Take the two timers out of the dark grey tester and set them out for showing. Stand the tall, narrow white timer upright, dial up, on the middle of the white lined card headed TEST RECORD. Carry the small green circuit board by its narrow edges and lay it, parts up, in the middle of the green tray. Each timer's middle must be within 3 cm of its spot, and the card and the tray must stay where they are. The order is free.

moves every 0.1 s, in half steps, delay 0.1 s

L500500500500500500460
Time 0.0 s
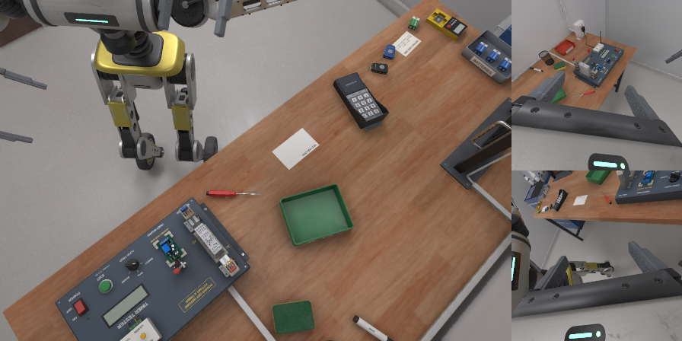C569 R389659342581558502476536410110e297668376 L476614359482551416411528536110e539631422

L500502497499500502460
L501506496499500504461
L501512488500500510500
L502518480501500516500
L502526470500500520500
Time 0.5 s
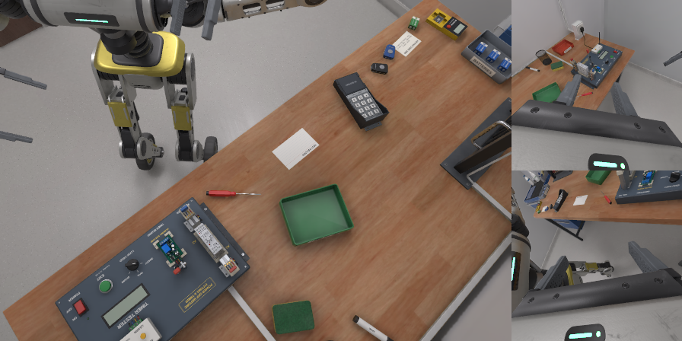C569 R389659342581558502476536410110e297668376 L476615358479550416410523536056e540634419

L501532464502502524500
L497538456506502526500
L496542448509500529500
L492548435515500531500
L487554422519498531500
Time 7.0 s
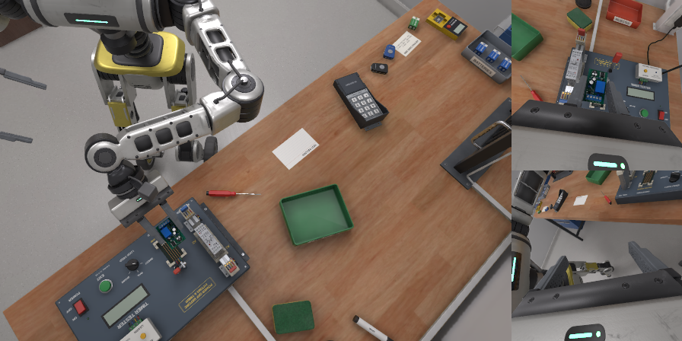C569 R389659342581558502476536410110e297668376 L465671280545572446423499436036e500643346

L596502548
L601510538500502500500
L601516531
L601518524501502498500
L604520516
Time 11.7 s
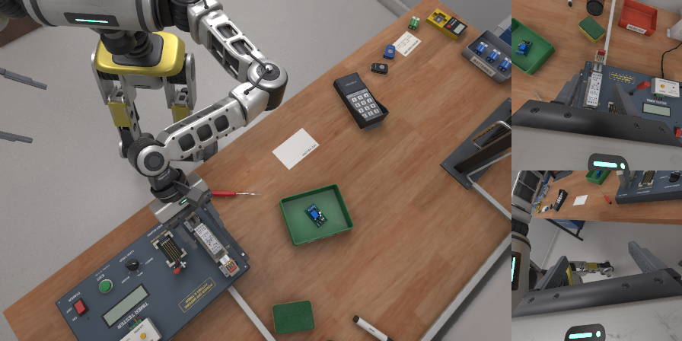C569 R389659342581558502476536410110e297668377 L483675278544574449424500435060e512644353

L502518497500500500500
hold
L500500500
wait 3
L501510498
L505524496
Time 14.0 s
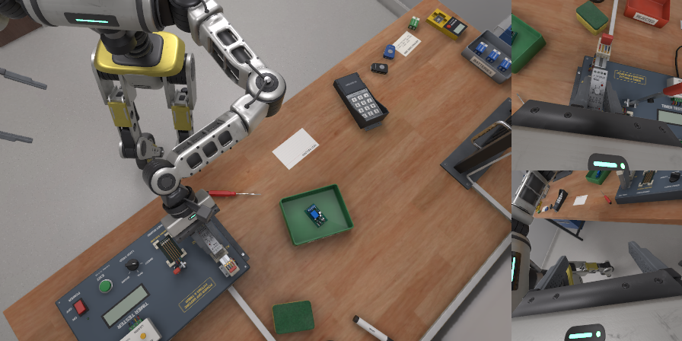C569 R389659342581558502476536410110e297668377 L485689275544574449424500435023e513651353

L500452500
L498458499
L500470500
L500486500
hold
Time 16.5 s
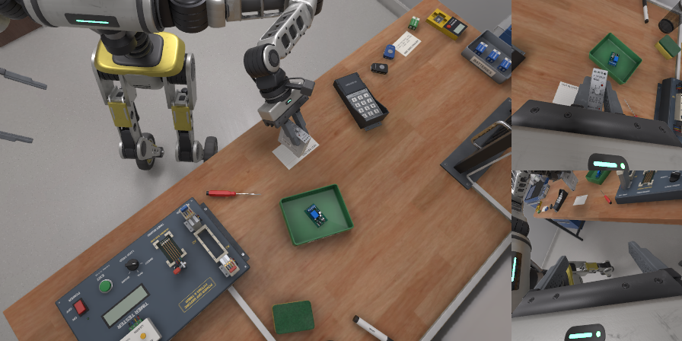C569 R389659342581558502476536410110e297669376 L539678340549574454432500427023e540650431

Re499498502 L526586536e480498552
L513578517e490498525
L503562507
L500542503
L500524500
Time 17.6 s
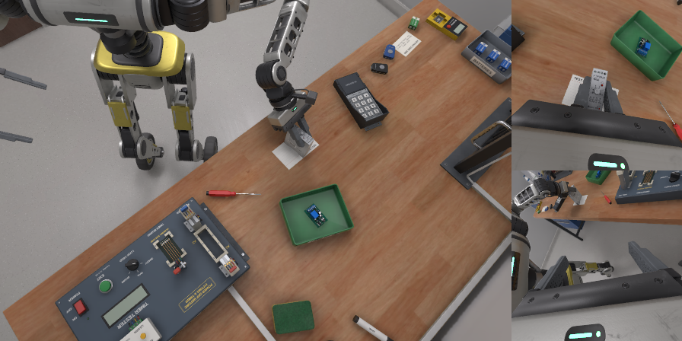C569 R389659342581558502476536410110e297668377 L545701349550574455433500426024e536650443

L500500500500500500531
hold
hold
hold
L500494500
L496480502
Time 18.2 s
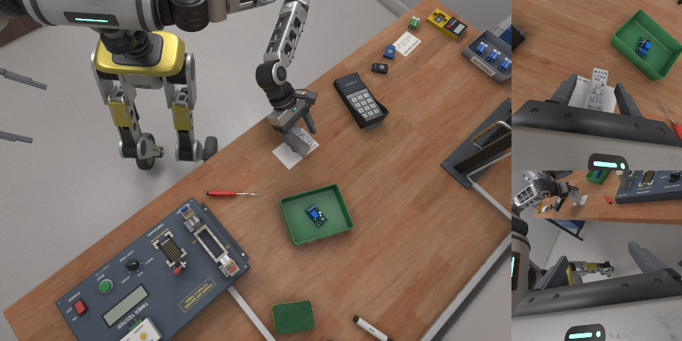C569 R389659342581558502476536410110e297668377 L545701349550574455433500426069e536650443

L491458506
L487434511
L486418512
L485414514e498510506
L486426512
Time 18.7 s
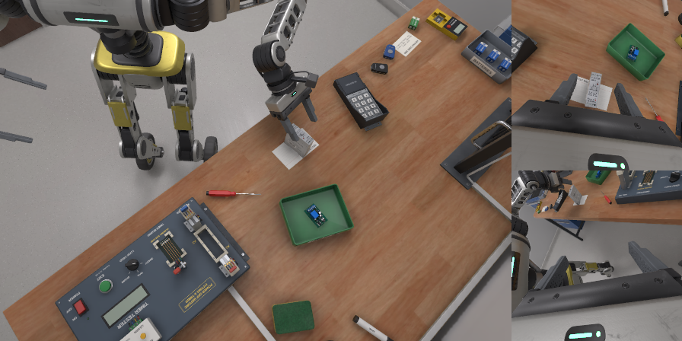C569 R389659342581558502476536410110e297668377 L542685351550574455433500426069e535650445

L491450509
L498474503
L500490500
hold
hold
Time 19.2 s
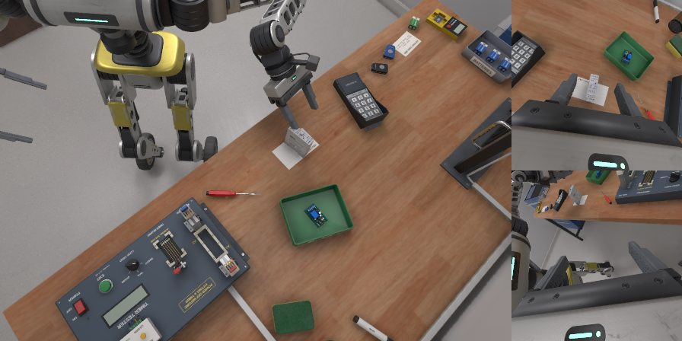C569 R389659342581558502476536410110e297668377 L540676353550574455433500426069e535651444

hold
hold
hold
hold
hold
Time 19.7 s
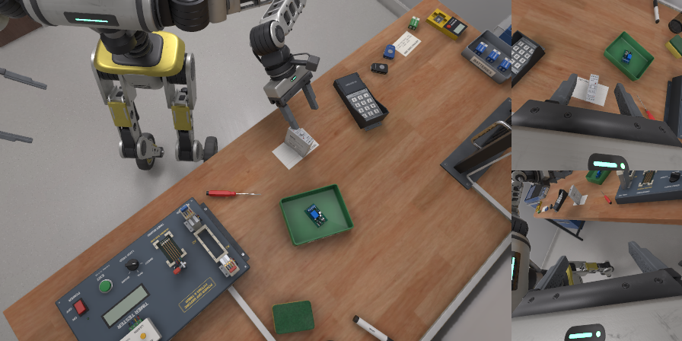C569 R389659342581558502476536410110e297668377 L540676353550574455433500426069e535651444

hold
hold
hold
hold
hold
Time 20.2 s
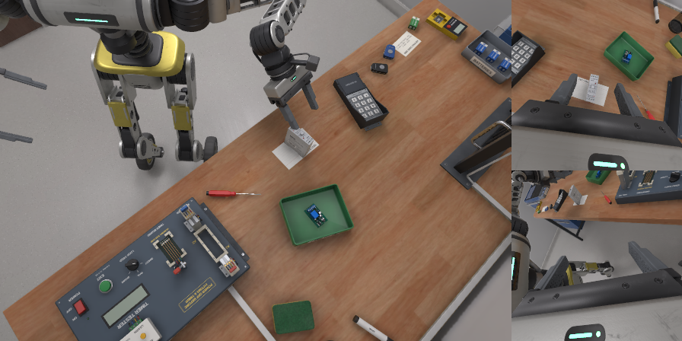C569 R389659342581558502476536410110e297668377 L540676353550574455433500426069e535651444

done
